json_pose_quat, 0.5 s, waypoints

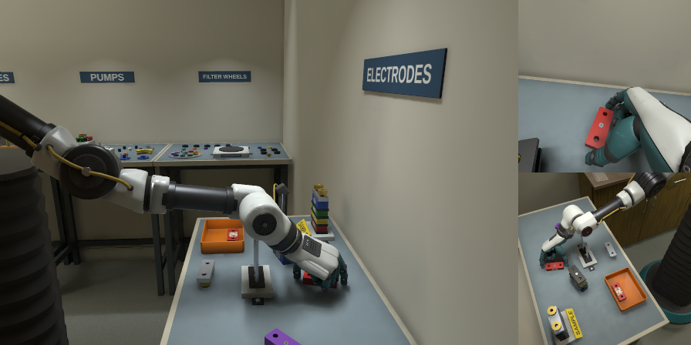R 649 -462 15, 31 31 -90, 71 -70 1, 57, tips 15 -3 125, 15 96 125, 6 43 74, -10 40 66, -22 39 59. Base. Camera 196 -998 432, 48 84 -26, 87 -49 0
{"arm": {"position": [0.649, -0.462, 0.015], "rotation": [0.084, -0.899, -0.376, -0.209], "gripper": 0.057, "thumb": [0.015, -0.003, 0.125], "index": [0.015, 0.096, 0.125], "middle": [0.006, 0.043, 0.074], "ring": [-0.010, 0.040, 0.066], "little": [-0.022, 0.039, 0.059]}, "base": [0.000, 0.000, 0.000]}

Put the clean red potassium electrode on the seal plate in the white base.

{"arm": {"position": [0.648, -0.463, 0.015], "rotation": [0.089, -0.898, -0.379, -0.207], "gripper": 0.050, "thumb": [0.015, 0.001, 0.125], "index": [0.015, 0.090, 0.125], "ring": [-0.010, 0.041, 0.065], "little": [-0.022, 0.039, 0.060]}}
